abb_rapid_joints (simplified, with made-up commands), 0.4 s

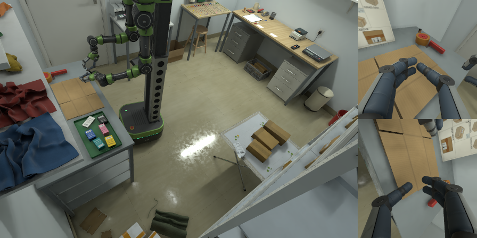R joints -6 -13 106 15 -92 -6, 466 -112 150, 63 34 -70, 74 0 67, 20, tips 0 -19 145, 12 18 146, -12 18 146. L joints -7 -10 86 81 -62 11, 518 19 161, 79 -46 -40, -47 -88 8, 0, tips 0 7 146, 12 -9 147, -12 -9 147. Torso joints 801. Base. Camera 455 1430 1333, -36 -52 -77, -91 39 16
T_ROB_R: MoveAbsJ [-6.3,-12.7,106.5,15.0,-91.8,-6.3], v10, fine, tool0;
T_ROB_R: g_MoveTo 19.6;
T_ROB_R: Set_thumb [0.0,-18.9,145.4];
T_ROB_R: Set_index [11.5,17.8,146.2];
T_ROB_R: Set_middle [-11.5,17.8,146.2];
T_ROB_L: MoveAbsJ [-7.3,-9.9,85.6,80.7,-61.8,11.0], v10, fine, tool0;
T_ROB_L: g_MoveTo 0.0;
T_ROB_L: Set_thumb [0.0,6.8,145.9];
T_ROB_L: Set_index [11.5,-9.1,147.0];
T_ROB_L: Set_middle [-11.5,-9.1,147.0];
Set_torso [801.4];
Set_base [0.0,0.0,0.0];

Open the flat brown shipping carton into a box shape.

T_ROB_R: MoveAbsJ [-6.3,-13.2,107.1,15.0,-91.8,-6.4], v100, fine, tool0;
T_ROB_R: g_MoveTo 20.1;
T_ROB_R: Set_thumb [0.0,-19.2,145.5];
T_ROB_R: Set_index [11.5,18.1,146.3];
T_ROB_R: Set_middle [-11.5,18.1,146.3];
T_ROB_L: MoveAbsJ [-7.5,-10.5,86.3,80.7,-61.6,11.0], v150, fine, tool0;
T_ROB_L: Set_thumb [0.0,-13.7,134.8];
T_ROB_L: Set_index [11.5,8.7,138.9];
T_ROB_L: Set_middle [-11.5,8.7,138.9];
Set_base [-29.0,-20.8,6.5];
